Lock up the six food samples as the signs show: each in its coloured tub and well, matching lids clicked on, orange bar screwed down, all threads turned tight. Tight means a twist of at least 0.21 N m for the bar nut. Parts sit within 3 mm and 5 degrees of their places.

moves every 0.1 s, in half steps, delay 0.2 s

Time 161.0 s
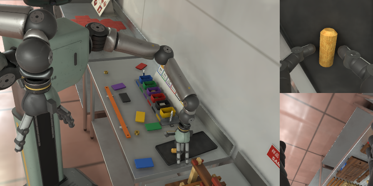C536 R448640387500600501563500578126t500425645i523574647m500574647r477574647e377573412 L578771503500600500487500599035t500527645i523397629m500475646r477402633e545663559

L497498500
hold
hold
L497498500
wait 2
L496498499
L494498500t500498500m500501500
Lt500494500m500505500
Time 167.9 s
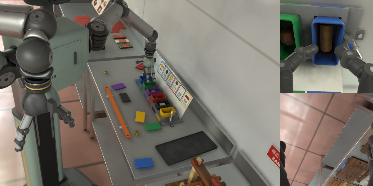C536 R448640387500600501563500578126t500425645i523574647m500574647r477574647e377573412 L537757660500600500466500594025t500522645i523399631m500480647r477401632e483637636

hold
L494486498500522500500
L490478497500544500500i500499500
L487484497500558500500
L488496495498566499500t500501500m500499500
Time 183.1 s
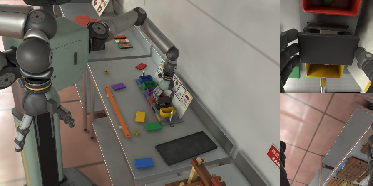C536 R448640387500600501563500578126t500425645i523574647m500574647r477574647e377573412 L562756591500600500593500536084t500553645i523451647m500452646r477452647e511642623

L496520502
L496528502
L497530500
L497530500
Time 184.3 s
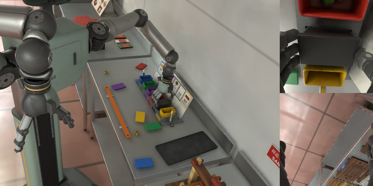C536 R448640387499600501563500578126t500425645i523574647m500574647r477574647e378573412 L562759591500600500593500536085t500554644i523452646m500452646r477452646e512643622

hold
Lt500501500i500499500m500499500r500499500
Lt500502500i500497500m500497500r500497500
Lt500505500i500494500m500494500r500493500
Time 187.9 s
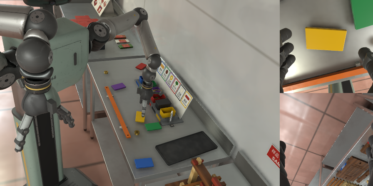C536 R448640387500600501563500578126t500425645i523574647m500574647r477574647e377573412 L532756567500600500492500400102t500561644i523441647m500441646r477441646e511641623

L479544503
L482556503
L490554502
L494546500
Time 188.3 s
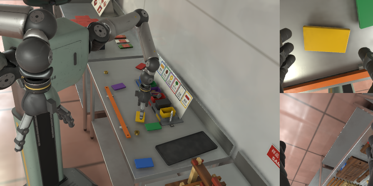C536 R448640387500600501563500578126t500425645i523574647m500574647r477574647e377573412 L529764567500600500492500400102t500561644i523441647m500441646r477441646e514644621

L496534502
L496518502
hold
hold
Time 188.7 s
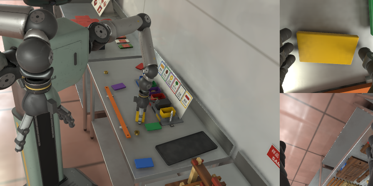C536 R448640387500600501563500578126t500425645i523574647m500574647r477574647e377573412 L529772568500600500492500400102t500561644i523441647m500441646r477441646e517647619

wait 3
L498498499
hold
L498498499
hold
hold
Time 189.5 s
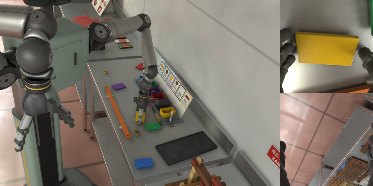C536 R448640387500600501563500578126t500425645i523574647m500574647r477574647e377573412 L529772567500600500492500400102t500561644i523441647m500441646r477441646e517647619

Lt500498500i500502500m500502500r500502500
Lt500494500i500505500m500506500r500506500
Lt500491500i500509500m500509500r500509500
Lt500489500i500511500m500511500r500506500
Li500505500m500506500r500506500
Lt500503501i500501500m500501500r500501500
Lt500500501i500502500m500502500r500503500
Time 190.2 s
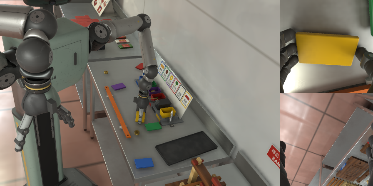C536 R448640387500600501563500578126t500425645i523574647m500574647r477574647e377573412 L529772567500600500492500400087t500554644i523449646m500449646r477448646e517647619

Lt500495501i500504500m500505500r500504500
L498494499500498500500t500490501i500506501m500506501r500506501
L502464501500486500500
L507436501500470500500t500488500i500508500m500508500r500508500
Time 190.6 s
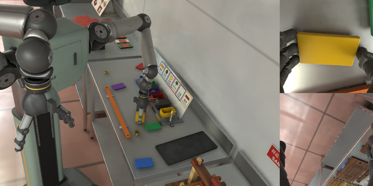C536 R448640387500600501563500578126t500425645i523574647m500574647r477574647e377573412 L529772567500600500493500400086t500555645i523450646m500451646r477451646e517647619

L517430504500450500500t500488500
Re503498500 L529440506500434500500e479484516
L537454505499428502500
L545468506499428502500
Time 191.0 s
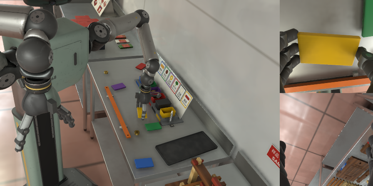C536 R448640387500600501563500578126t500425645i523574647m500574647r477574647e377573412 L532760568500600500521500402085t500555645i523452647m500452647r477452647e511641623

L545480509502428501500
L548484509502426501500
L546488507500426500500
L548490509501426498500
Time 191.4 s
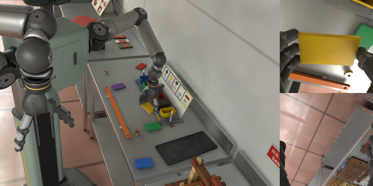C536 R448640387500600501563500578126t500425645i523574647m500574647r477574647e377573412 L542754570499600500569500428085t500555645i523452647m500452646r477452646e512641622

L548488509501426498500
L549488507500428500500
L553488508500428500500
L558488509500426500500
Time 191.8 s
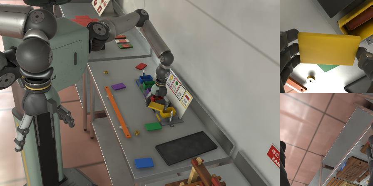C536 R448640387500600501563500578126t500425645i523574647m500574647r477574647e377573412 L553752571500600500597500476085t500555645i523452647m500452646r477452646e514643621

L560486509500434500500
L555488509500448500500
L535492505501468498500
hold
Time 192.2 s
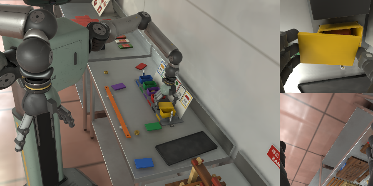C536 R448640387500600501563500578126t500425645i523574647m500574647r477574647e377573412 L566749573499600499596501527085t500555645i523452647m500452646r477452646e518645617

L497496500
hold
hold
hold
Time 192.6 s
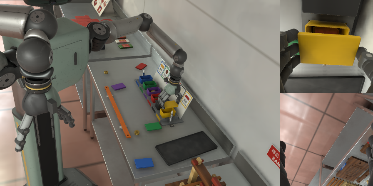C536 R448640387500600501563500578126t500425645i523574647m500574647r477574647e377573412 L569749574500600500593500536085t500555645i523452647m500452646r477452646e519646617

hold
L497500500
hold
hold
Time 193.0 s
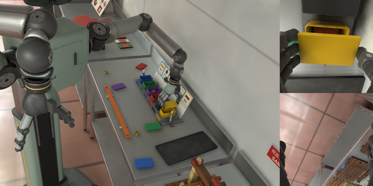C536 R448640387500600501563500578126t500425645i523574647m500574647r477574647e377573412 L569749574500600500593500536085t500555645i523452647m500452646r477452646e519646617

hold
L493522499500498500500t500479500i500510500m500511500r500510500
L489546501t500468497i500516499m500516499r500516499
L492548501t500467496i500517499m500517499r500517499
L496534502t500466496i500519499m500519499r500519499
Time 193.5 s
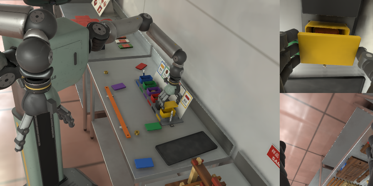C536 R448640387500600501563500578126t500425645i523574647m500574647r477574647e377573412 L568754574500600500593500536084t500554645i523452647m500452646r477452646e520647616

L497524500
L497526500
L497534500
L497542500
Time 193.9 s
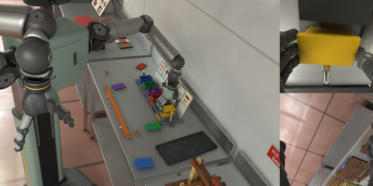C536 R447640387500600501563500578126t500425645i523574647m500574647r477574647e377573412 L568758574501600500593500537084t500554645i523452646m500452646r477452646e521648615

L497542503
L495526503
hold
hold
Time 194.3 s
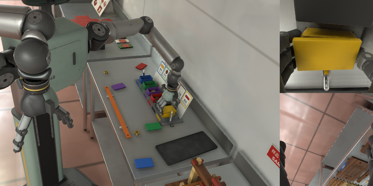C536 R448640387500600501563500578126t500425645i523574647m500574647r477574647e378573412 L568761574501600500593500536080t500552644i523455646m500455646r477455646e521649614

L495522503
L495524503
hold
L495524503
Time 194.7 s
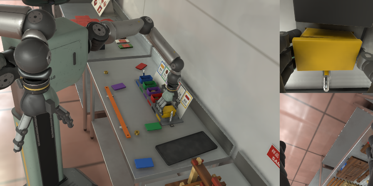C536 R447640387500600501563500578126t500425645i523574647m500574647r477574647e377573412 L568761574501600499593499536080t500552644i523455646m500455646r477455646e521649614

hold
hold
L495504503t500470497i500515499m500515499r500515499
L495486503t500478500i500511500m500511500r500511500
L495486503t500492500i500504500m500504500r500504500
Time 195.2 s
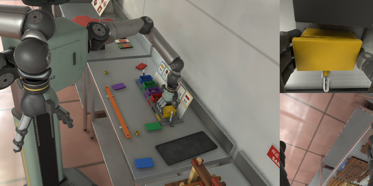C536 R448640387500600501563500578126t500425645i523574647m500574647r477574647e377573412 L568761574500600500593500536080t500552644i523455646m500455646r477455646e521649614

Lt500501500i500500499m500500499r500499500
Li500499500m500499500
hold
L498496499t500499500i500499500m500499500r500499500
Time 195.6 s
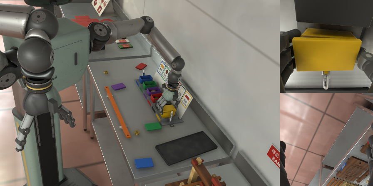C536 R448640387500600500563500578126t500425645i523574647m500574647r477574647e377573412 L568760574500600500593500536083t500555644i523454646m500454646r477453646e520648615

Lt500502500i500497500m500497500r500497500
L498498499t500505500i500493500m500493500r500492500
Lt500508500i500490500m500490500r500490500
Li500491500m500491500r500491500
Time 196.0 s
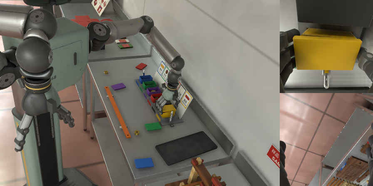C536 R448640387500600501563500578126t500425645i523574647m500574647r477574647e377573412 L568760574500600500593500536088t500557644i523451647m500451646r477450647e521648615

Lt500502501i500494500
hold
hold
Lt500499500
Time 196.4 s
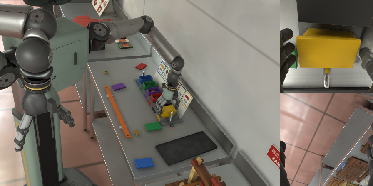C536 R448640387500600501563500578126t500425645i523574647m500574647r477574647e377573412 L568759574500600500593500536101t500561645i523442647m500442647r477442647e520648615

hold
L500494500
L502490501
L502482501
L499476502
L497482500
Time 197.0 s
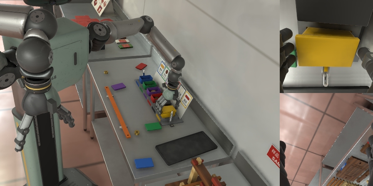C536 R448640387500600501563500578126t500425645i523574647m500574647r477574647e377573412 L568758574500600500593500536100t500560645i523442647m500442647r477442647e520648615

L497492500
hold
Lt500498500i500501500m500502500r500502500
Lt500495500i500505500m500506500r500505500
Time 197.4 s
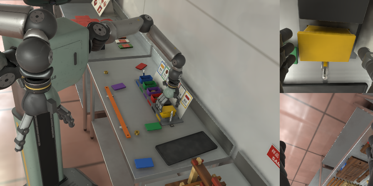C536 R448640387500600501563500578126t500425645i523574647m500574647r477574647e377573412 L569755575500600500593500536100t500560645i523442647m500442647r477442647e520647616

Lt500491500i500508500m500509500r500509500
Lt500489500i500511500m500511500r500511500
Lt500491500i500511500m500511500r500511500
Lt500505500i500512500m500511500r500511500
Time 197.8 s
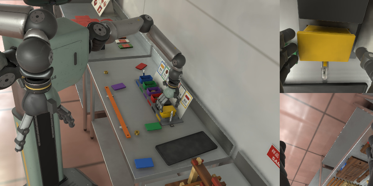C536 R448640387500600501563500578126t500425645i523574647m500574647r477574647e377573412 L569755575500600500593500536082t500551645i523451647m500452646r477451647e520647616

Lt500505500i500501500m500501500r500501500
Lt500494500i500504500m500504500r500504500
Lt500480499i500508499m500509499r500509499
Lt500473498i500513499m500514499r500514499
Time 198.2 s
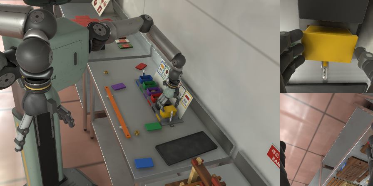C536 R448640387500600501563500578126t500425645i523574647m500574647r477574647e377573412 L569755575500600500593500536079t500554645i523457647m500457646r477457647e520647616

Lt500477498i500512499m500513499r500513499
L500502500
L500504500
hold
hold
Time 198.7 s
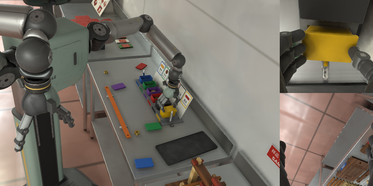C536 R448640387500600501563500578126t500425645i523574647m500574647r477574647e377573412 L568755574500600500593500536066t500544645i523460646m500460646r477460647e520647616

hold
L500510500
L498516499
L499520502500498500500
L499524502
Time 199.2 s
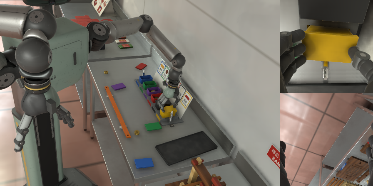C536 R448640387500600501563500578126t500425645i523574647m500574647r477574647e377573412 L568756574500600500593500536066t500544645i523460646m500460646r477460647e520647616

L500524500
L500526500
hold
hold
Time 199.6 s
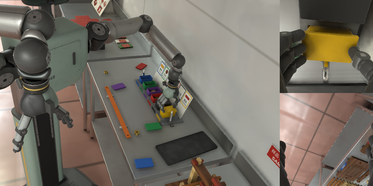C536 R447640386500600501563499578126t500425645i523574647m500574647r477574647e378573412 L568756574499600499593501537066t500544645i523460646m500460646r477460646e520648615

L484514482
L469504459500502500500
L450500426
L427500394497504500500
L407506378496510505500t500471498r500502500
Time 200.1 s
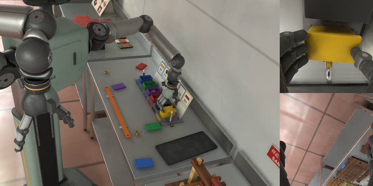C536 R449640388499600500563500578126t500425645i523574647m500574647r477574647e378573412 L566755572500600501593499537067t500551645i523467645m500467646r477467646e520648615

L399510368494514508500
L397516367493514512500t500460504i500493501m500493501r500493501
L408522376496514515500t500477506i500480502m500480502r500480502
L442506394498510509500t500514501i500473501m500471501r500472501e546540426
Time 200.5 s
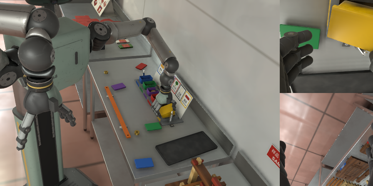C536 R448640387500600500563500578126t500425645i523574647m500574647r477574647e377573412 L551754549505600501594495534066t500555644i523470645m500472645r477471646e527654608

L456502397498508506500t500521500i500477500m500476500r500476500e545536418
L464500394497508503500i500487499r500486499e547528404
L467500386499508502500e550512388
L476498383500506500500e549490376
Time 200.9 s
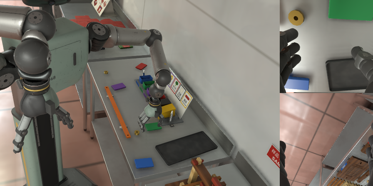C536 R448640387500600500563500577126t500425645i523574647m500574647r477574647e377573412 L538756522500600500596500528097t500557645i523443647m500443647r477443647e536662590

L480500381500506500500e544472367
L483500392t500501500e529476378
L486500405500504500500e516482391
L487500422e508486410
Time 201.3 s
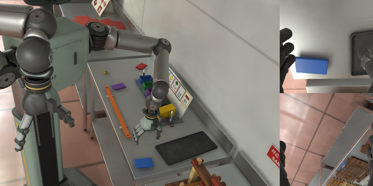C536 R448640387500600501563500578126t500425645i523574647m500574647r477574647e377573412 L535757499500600500597500524101t500560645i523441647m500441647r477441647e545658563

L492498438498502499500e501496430
L494500466e500500463
Le499502486
hold
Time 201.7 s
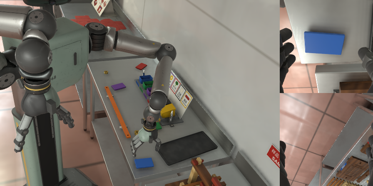C536 R448640387500600501563500578126t500425645i523574647m500574647r477574647e377573412 L533757483500600500597500522102t500561645i523441647m500441647r477441647e546656548

hold
hold
hold
L499498502
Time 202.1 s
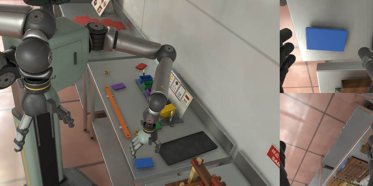C536 R448640387500600501563500578126t500425645i523574647m500574647r477574647e377573412 L533757483500600500597500522102t500561645i523441647m500441647r477441647e546657548

L499498504
hold
hold
hold
L501520490
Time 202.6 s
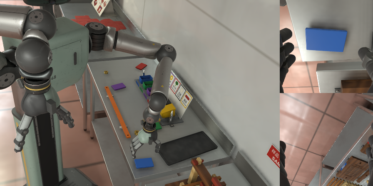C536 R448640387500600501563500578126t500425645i523574647m500574647r477574647e377573412 L533757484500600500598500522102t500561645i523441647m500441647r477441647e546656549

L504544480
L503554484
L501554490
L500544497
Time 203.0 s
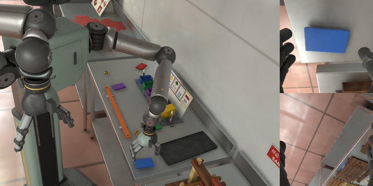C536 R448640387500600501563500578126t500425645i523574647m500574647r477574647e377573412 L534763481500600500598500522102t500561645i523441647m500441647r477441647e545661544

L497534500
L499518502
L499504502
hold
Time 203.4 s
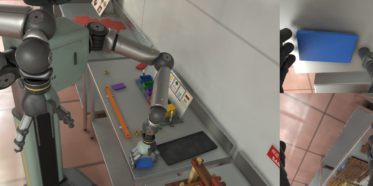C536 R448640387500600501563500578126t500425645i523574647m500574647r477574647e377573412 L533773480500600500598500522102t500561645i523441647m500441647r477441647e544665543

hold
Lt500496500i500503500m500503500r500503500
Lt500492500i500507500m500507500r500506500
Lt500489500i500510500m500510500r500510500
Lt500494501i500501500m500499500r500499500
Lt500498501i500501500m500501500r500501500
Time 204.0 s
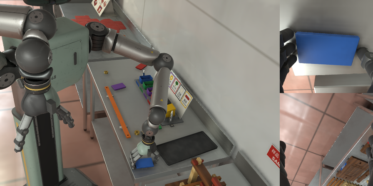C536 R448640387500600501563500578126t500425645i523574647m500574647r477574647e377573412 L534773480500600500598500522090t500555645i523447647m500447647r477447647e544665543

Lt500495501i500502500m500502500r500502500
Lt500491500i500505500m500506500r500506500
Lt500490500i500506500m500506500
L500488513t500490499i500507500m500507500r500507500
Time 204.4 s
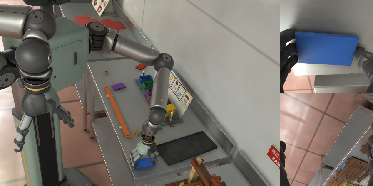C536 R448640387500600501563500578126t500425645i523574647m500574647r477574647e377573412 L534773480500600500598500522086t500552645i523448646m500448647r477448647e544665543

L500466531i500508500
L500456560t500490500
L500464594t500489500
L500474615500498500500e499472607
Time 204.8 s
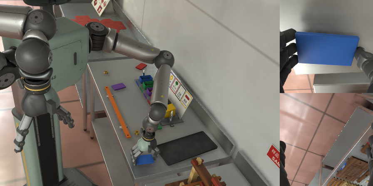C536 R448640386500600501563500578126t500425645i523574647m500574647r477574647e377573412 L534767486500600500597500522086t500552645i523449646m500449646r477449646e545662550

L502480622
L502484622502498501500
L502484622502496501500
L501484623
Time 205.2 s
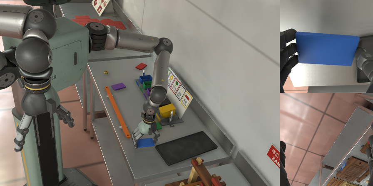C536 R448640387500600501563500578126t500425645i523574647m500574647r477574647e377573412 L534762512500600500597500524086t500552645i523449646m500449646r477449646e543657576

L499484619500498500500
L499484622500498500500
L499482622500496500500
L499482622
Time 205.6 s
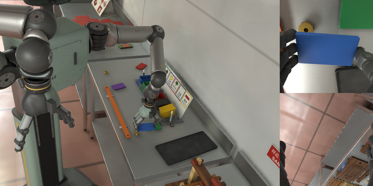C536 R448640387500600501563500578126t500425645i523574647m500574647r477574647e377573412 L534759542500600500597500526086t500552645i523449646m500449646r477449646e531652603

L501484623502496501500
L501484621
L501482623501496498500e400478573
L499482619501496498500e403484560
